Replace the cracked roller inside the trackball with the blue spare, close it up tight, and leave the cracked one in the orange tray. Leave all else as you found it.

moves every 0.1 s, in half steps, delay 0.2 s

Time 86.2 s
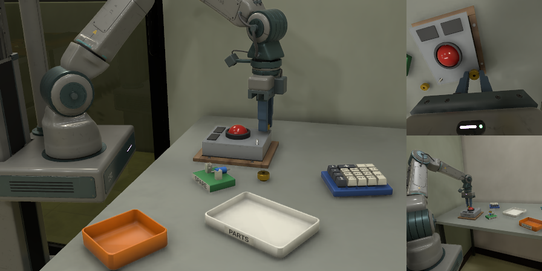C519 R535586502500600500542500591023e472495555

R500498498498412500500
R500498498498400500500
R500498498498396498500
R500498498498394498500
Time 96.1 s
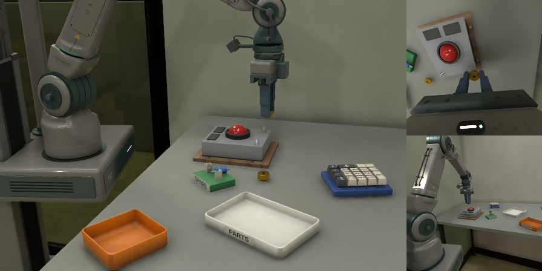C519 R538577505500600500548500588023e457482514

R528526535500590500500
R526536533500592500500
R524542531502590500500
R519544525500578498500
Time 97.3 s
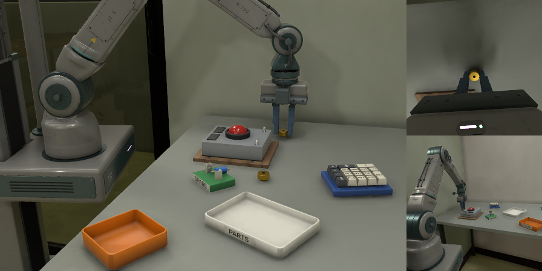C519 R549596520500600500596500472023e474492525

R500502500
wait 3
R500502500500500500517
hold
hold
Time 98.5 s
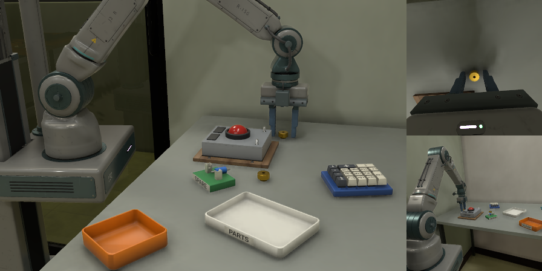C519 R549597520500600500596500471040e474492525

R481434483500544500500
R469428476502564500500
R458434466502578500500
R448444459500586500500
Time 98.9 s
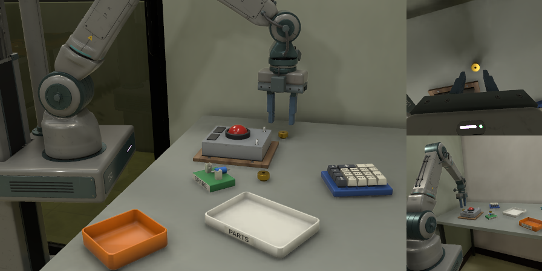C519 R547586518500600500589500453040e468488526

R440458451500590500500
R433470445500590500500
R433482443502588500500
R437494447502582502500
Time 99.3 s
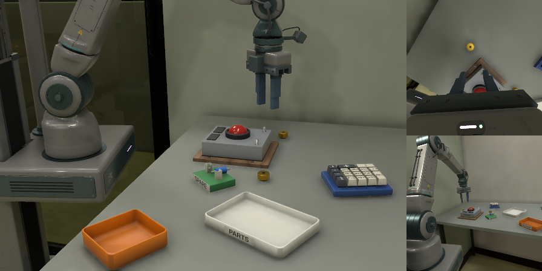C519 R538575511500600500551500414040e456480526

R448502455500570502500
R462510466500552500500
R475514479500532500500
R488512491500514502500
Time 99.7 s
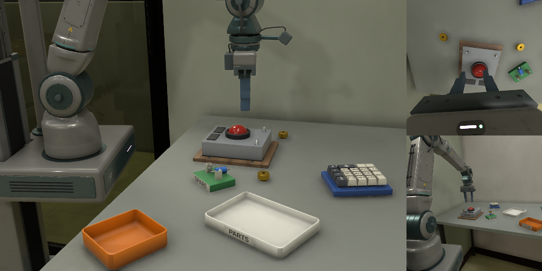C519 R524572499500600501490501401040e447476526

R498508498
hold
hold
hold
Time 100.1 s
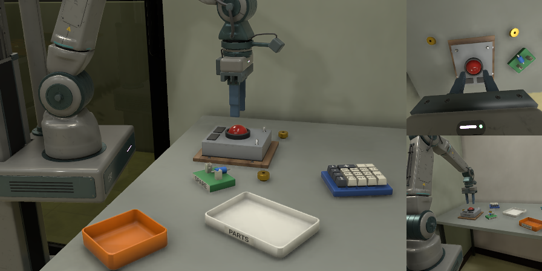C519 R519574495500600500469500405040e446476525

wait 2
R500504500500500500532
R500512500
R498522502
R498530502
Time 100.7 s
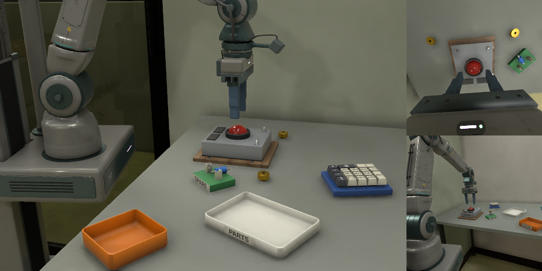C519 R519575495500600500469500405052e446476525

R500534502e516506507
R500536502
R500528502
R500520500
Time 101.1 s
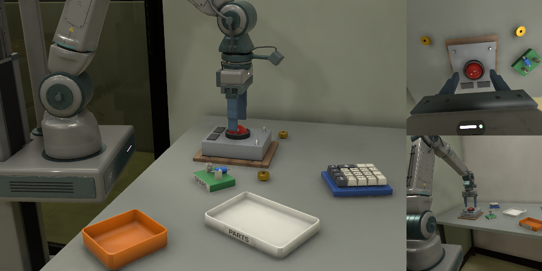C519 R519582496500600500469500405072e449477526

R498514500
R500508500
hold
R500500500
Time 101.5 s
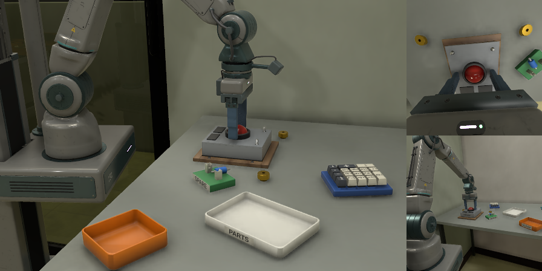C519 R519586496499600500469500405072e451478526

hold
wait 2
R500500500500500500493
hold
R500500500500500500493
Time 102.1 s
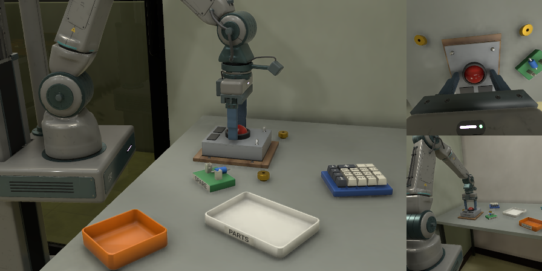C519 R519586496500600500469500405072e452478526

hold
R500500500500500500493
hold
hold
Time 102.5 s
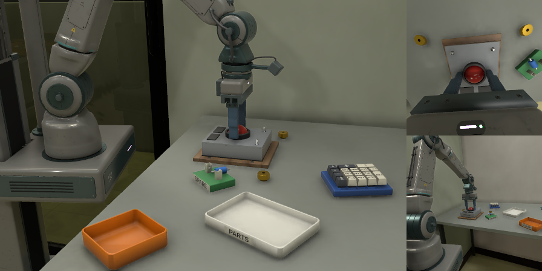C519 R519586496500600500469500405056e452478526

hold
R500498498500500500493
R500496498500500500504
R500486500
R500476500
R500460502
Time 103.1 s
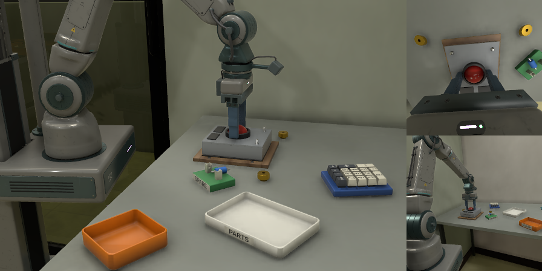C519 R519586496500600500469500405056e452478526

R498440502
R499428514
R498428532
R501442558
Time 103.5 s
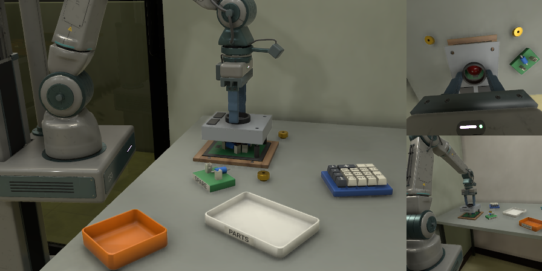C519 R519575496500600500469500405056e447477526

R500462582
R503484598
R501500606
R501518602
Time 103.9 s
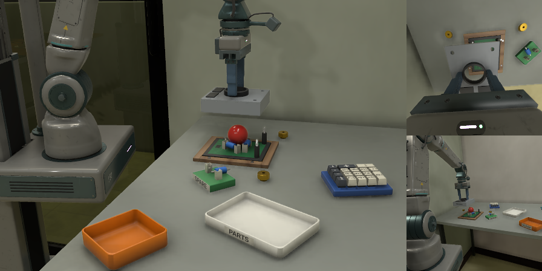C519 R519565508500600500469500405056e439474529

R501534592
R502554574
R501572552
R501576528
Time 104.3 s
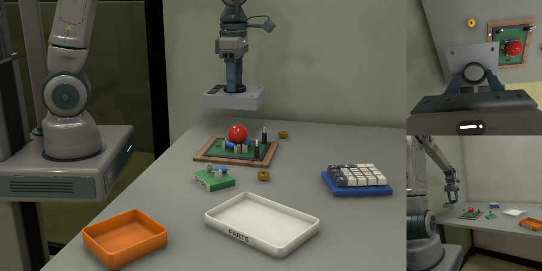C519 R519570532500600500469500405056e439474533

R500568510
R500554502
R500536500
R500520498
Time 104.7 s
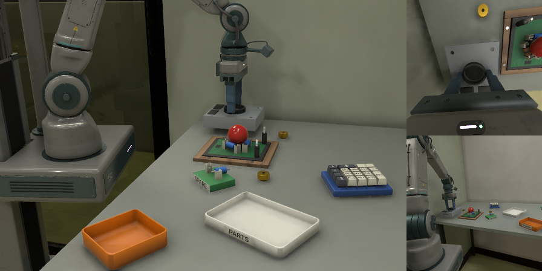C519 R519585537499600500469500405056e446476536

R500508498
R500504500
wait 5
R500504500500500500513
hold
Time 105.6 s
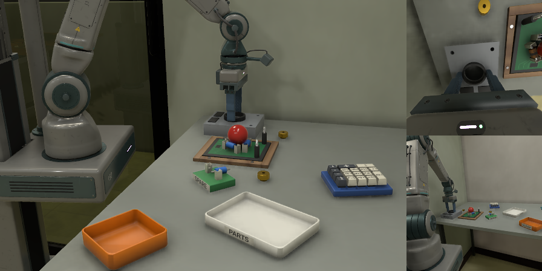C519 R519589537500600500469500405056e449477536

hold
hold
R500492498
R500482496
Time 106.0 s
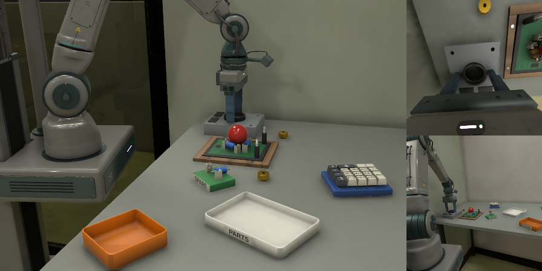C519 R519590537500600500470500405069e449478536

R499466488
R499452474
R500446450
R500450428
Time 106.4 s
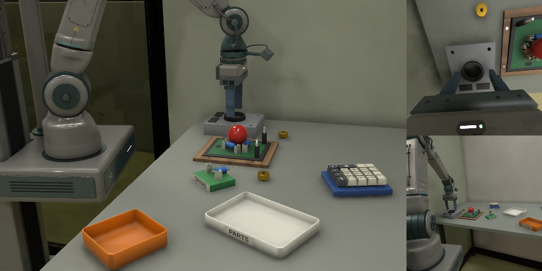C519 R519584535500600500470500405069e447477536

R500458412
R497468402
R497480400
R499492402
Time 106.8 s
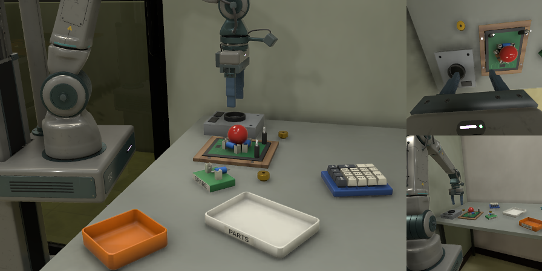C519 R519574519500600500470500405069e442475531

R500502416
R499510438
R500514462
R501514482
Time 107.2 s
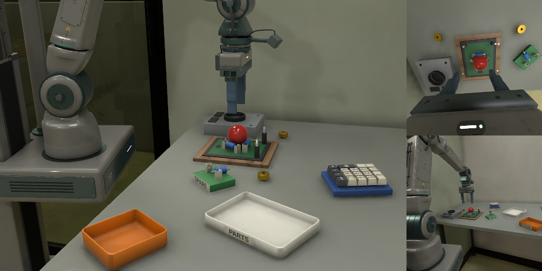C519 R519573499499600501469500405069e444475527

hold
R500502500
hold
hold
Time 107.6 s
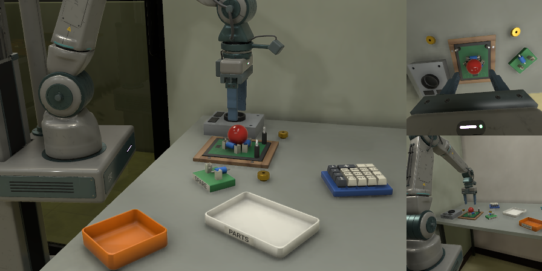C519 R519575496500600500469500405069e446476525

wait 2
R500506500
R500514500
R500526500
R500534500
R500540500
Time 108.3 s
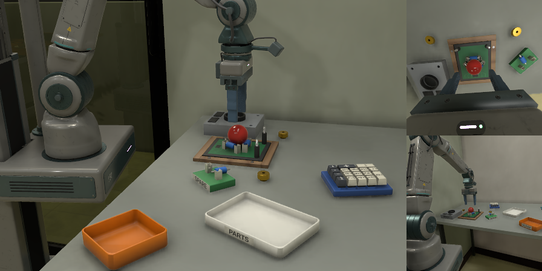C519 R519577496500600500469500405069e447476525

R500540500
R500532500
R500524500
R502514500
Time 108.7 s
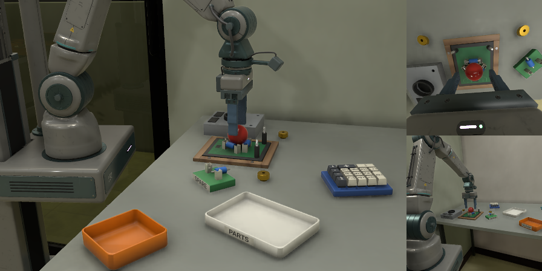C519 R519585496500600500469500405069e451478525

R500508500
hold
hold
hold
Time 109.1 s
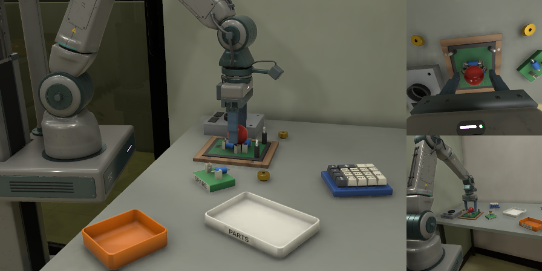C519 R519589496500600500469500405069e453479525

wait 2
R500500500500500500497
hold
R500500500500500500497
hold
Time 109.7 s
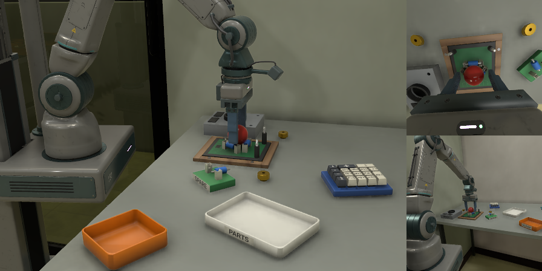C519 R519589496500600500469500405066e453479525

R500500500500500500497
hold
R500500500500500500497
hold
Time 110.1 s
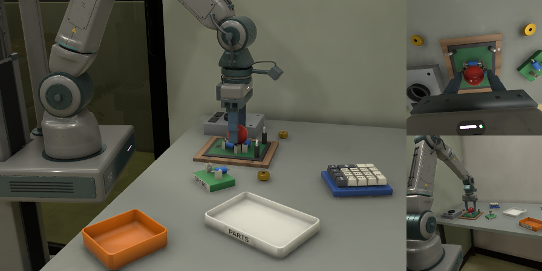C519 R519589496500600500469500405060e453479525

R500500500500500500497
hold
R500500500500500500497
hold
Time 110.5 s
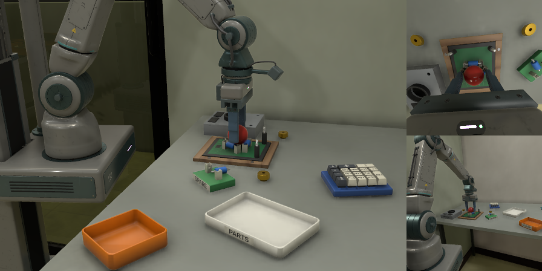C519 R519589496500600500469500405054e453479525

R500500500500500500497
hold
R500500500500500500497
hold
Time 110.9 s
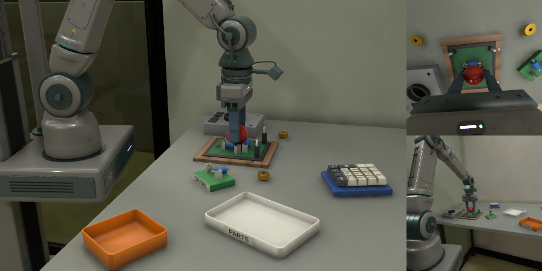C519 R519589496500600500469500405048e453479525

R500500500500500500497
hold
R500492500500500500497
R500480500500500500497
R500460498500500498497
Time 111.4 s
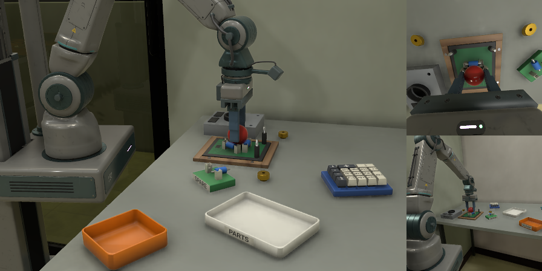C519 R519589496500600500469500405045e453479525

R500438494500498500497
R499428478500496500497
R502434456500494500497
R503452432500492500497
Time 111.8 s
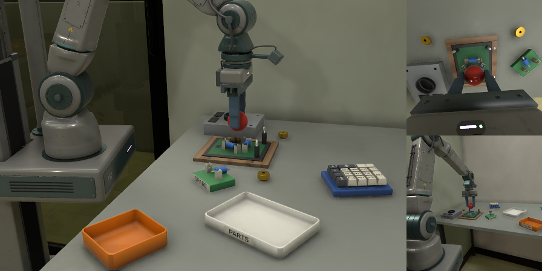C519 R519581496500600500470500405045e448477525

R506472410500488500497
R505488398500486500497
R507498394498484500497
R507502394498484500497e544524462
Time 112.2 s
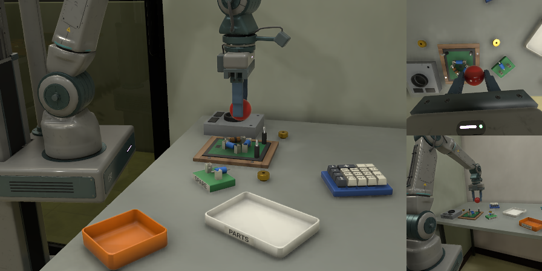C519 R520569479500600501478501403045e448477521

R507506392500484500497e546530458
R505508392500486500497
R505508392498486500497
R505510394498484500500
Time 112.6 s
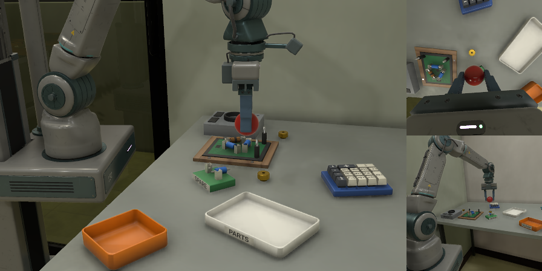C519 R521570455500600501490501401045e457483512

R507514394500484500500
R507518396500486500500
R505522400498486500500
R504524416498488498500
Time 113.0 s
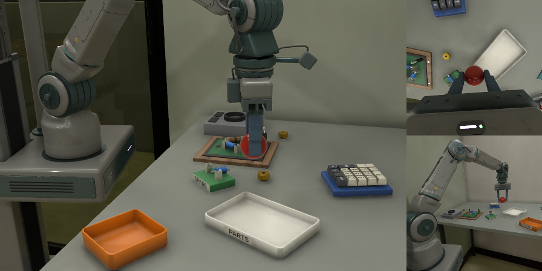C519 R522573431499600501501501400045e465492498

R503528436500490498497
R502524462500494500497
R501516482498498500500
R500508496
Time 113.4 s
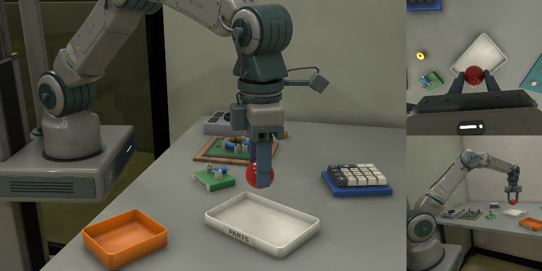C519 R522578416500600501509501400045e470503484

R500502500
hold
hold
hold
hold
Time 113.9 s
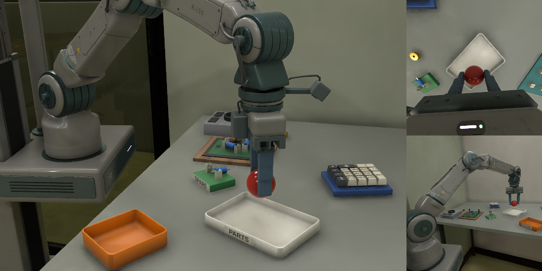C519 R523581413500600500510500401045e470505483

R500508500
R500518498
R500530498
R500536498
R500540500
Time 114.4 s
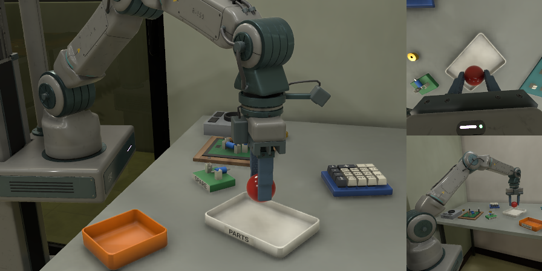C519 R523583413500600500510500401045e471506482

R500538500
R500526500
R500514500
R500508500
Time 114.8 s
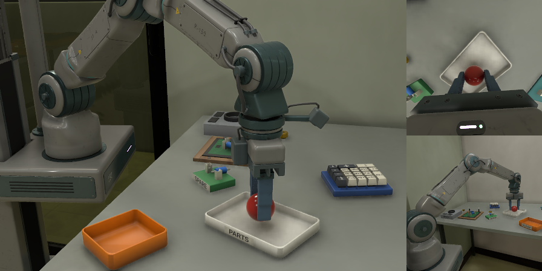C519 R523592413500600500510500401045e472508481

R500506500
hold
hold
hold
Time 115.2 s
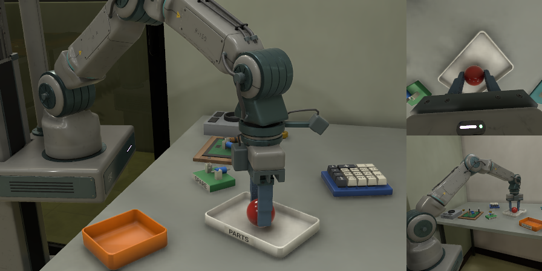C519 R523594413500600500510500401045e473508481

hold
hold
R500502500
R500504500
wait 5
R500506500500500500518
hold
R500504500
hold
R500492500
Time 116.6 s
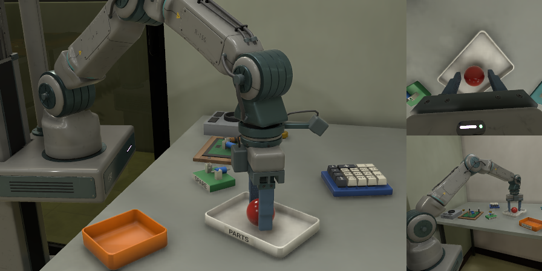C519 R523594413500600500510500401063e473509481

R500480500
R498464510
R497450524500498500500
R496448548
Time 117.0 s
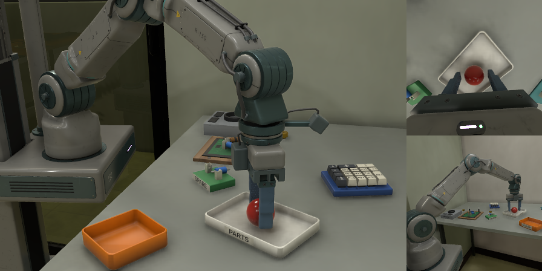C519 R523593413500600500510500401063e472508481

R495454570500498500500
R494462590500496500500
R493472600
R493478604502496500500
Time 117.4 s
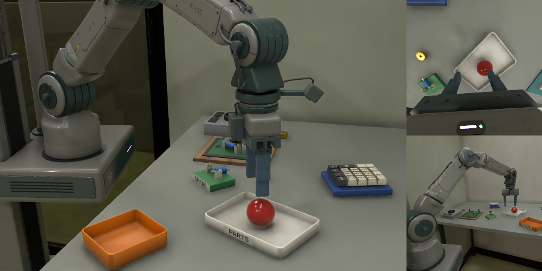C519 R522582423500600500511500401063e468499489

R493482606502496500500
R493484608500496500500
R493484608500496502500
R493486606502496502500
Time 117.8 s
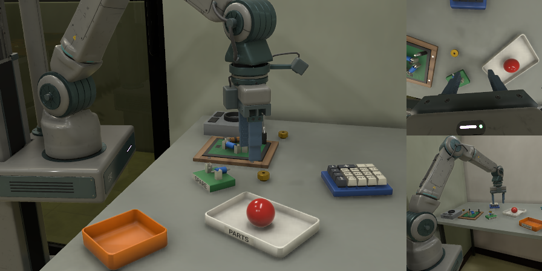C519 R521577443500600500514500401063e461487503

R493490606502496500500
R493494608500496500500
R493498608500496500500
R495506604502496500500
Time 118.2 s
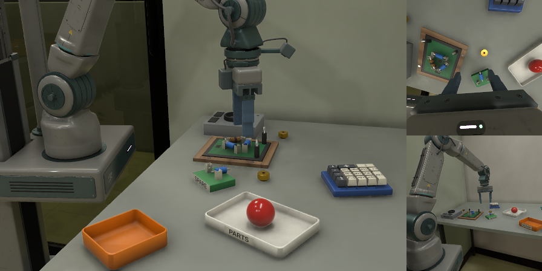C519 R519574469500600500518500402063e452480515

R493514598502496502500
R494522584
R497528562500498500500
R498526536
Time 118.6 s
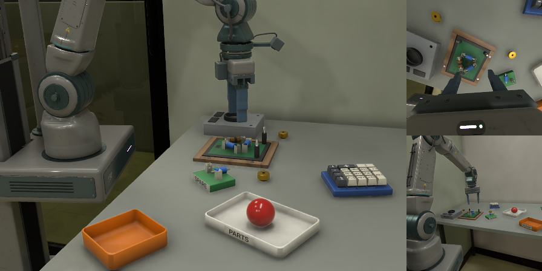C519 R518575492500600500521500402063e445476523

R499518514
R500510502
hold
hold
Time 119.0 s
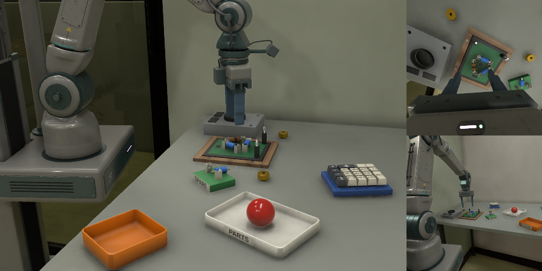C519 R517580501500600500521500402063e445476525

R500500500
hold
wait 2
R500506500500500500461
R500512500
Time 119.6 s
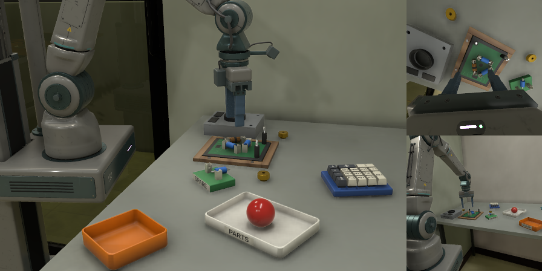C519 R518581501500600500521500402063e446476525

R500522500e514504505
R500532498
R500538500
R500538498
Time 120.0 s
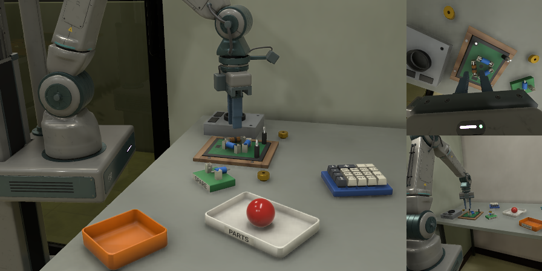C519 R518584501500600500521500402024e447477525

R500530500
R500524500
R500514500
R500508500
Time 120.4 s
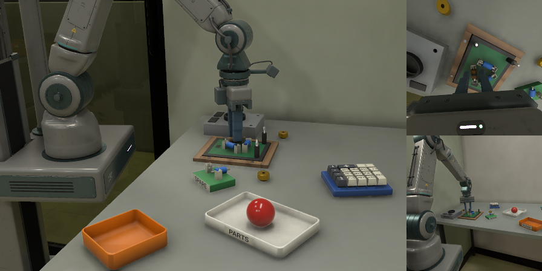C519 R518592501500600500522500402024e452478525

hold
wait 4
R500500500500500500497
hold
R500500500500500500497
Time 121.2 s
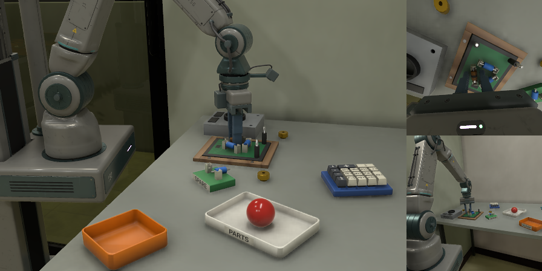C519 R518593501500600500521500402024e453479525

R500500500500500500497
R500500500500500500497
R500500500500500500497
R500500500500500500497
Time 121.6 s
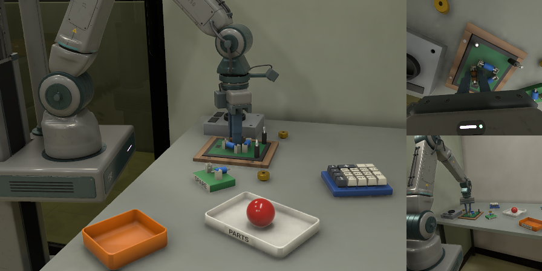C519 R518593501500600500521500402018e453479525

R500500500500500500497
R500500500500500500497
hold
R500498500
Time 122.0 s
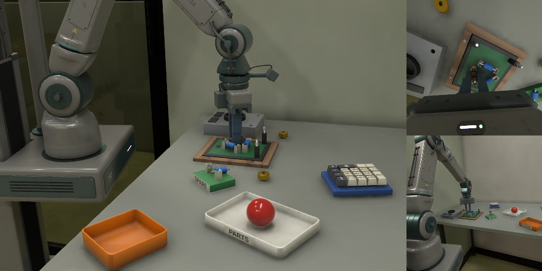C519 R518593501500600500521500402013e453479525

R500494500
R500480500
R500460500
R496442494
R491430482500502500500
